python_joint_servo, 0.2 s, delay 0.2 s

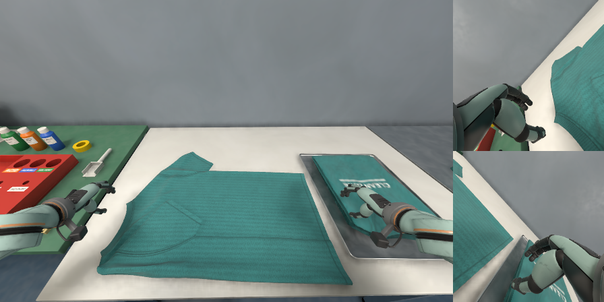R joints -21 86 14 136 41 -51 79, 427 -372 94, 31 0 -95, 95 0 31, 44, tips 12 11 104, 18 67 105, 3 68 105. L joints -15 87 9 135 42 -53 81, 439 365 97, 31 0 -95, -95 0 -31, 44, tips 13 -11 104, 18 -67 105, 3 -68 105. Torso joints 193. Base. Head 0 30. Camera 181 0 520, 76 0 -65, 0 -100 0
right.servo_j([-0.361, 1.493, 0.249, 2.377, 0.720, -0.891, 1.372])
right.gripper.move(0.044)
right.move_thumb(0.012, 0.011, 0.104)
right.move_index(0.018, 0.067, 0.105)
right.move_middle(0.003, 0.068, 0.105)
left.servo_j([-0.254, 1.523, 0.162, 2.363, 0.734, -0.918, 1.406])
left.gripper.move(0.044)
left.move_thumb(0.013, -0.011, 0.104)
left.move_index(0.018, -0.067, 0.105)
left.move_middle(0.003, -0.068, 0.105)
torso.move(0.193)
base.move(0.000, 0.000, 0.000)
head.move(-0.002, 0.524)

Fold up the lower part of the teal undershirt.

right.servo_j([-0.199, 1.552, 0.103, 2.343, 0.757, -0.917, 1.416])
left.servo_j([0.062, 1.543, -0.107, 2.317, 0.802, -0.996, 1.437])
left.gripper.move(0.045)
